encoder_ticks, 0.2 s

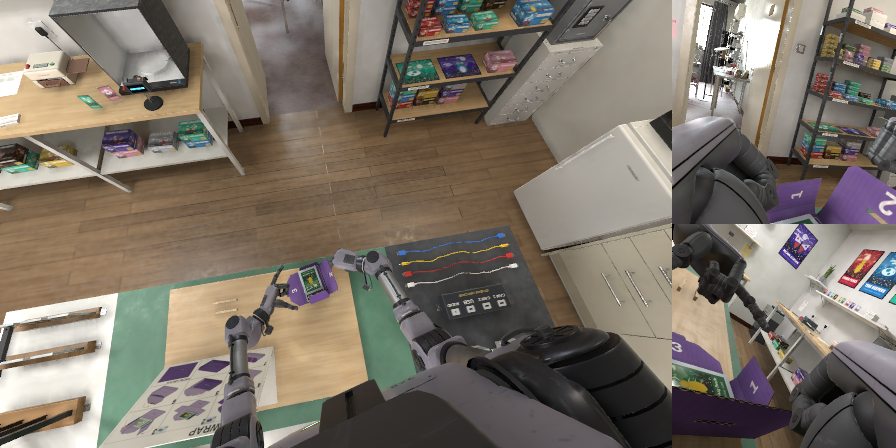R joints -9 -4 75 68 -47 -97, 356 -64 78, 25 33 -91, 54 73 41, 8, tips 16 18 108, 22 42 64, 5 40 64, -11 38 59, -27 36 54. L joints -9 9 66 101 -53 -62, 317 118 98, -1 -81 -59, -96 17 -23, 52, tips 12 26 116, 22 -42 64, 5 -40 64, -20 -142 101, -27 -36 54. Torso joints 760. Base. Camera 210 -19 1026, 31 -12 -94, -36 -93 0
1946,2006,2906,2819,1515,950,8,16,18,108,22,42,64,5,40,64,-11,38,59,-27,36,54,1944,2155,2794,3200,1448,1342,52,12,26,116,22,-42,64,5,-40,64,-20,-142,101,-27,-36,54,760,0,0,2048

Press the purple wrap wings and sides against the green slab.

1945,2006,2906,2819,1515,950,8,15,18,108,22,42,64,5,40,63,-11,37,59,-27,36,55,1944,2155,2794,3200,1448,1342,52,12,27,116,21,-42,64,5,-40,64,-20,-141,101,-27,-36,54,760,2,-3,2055
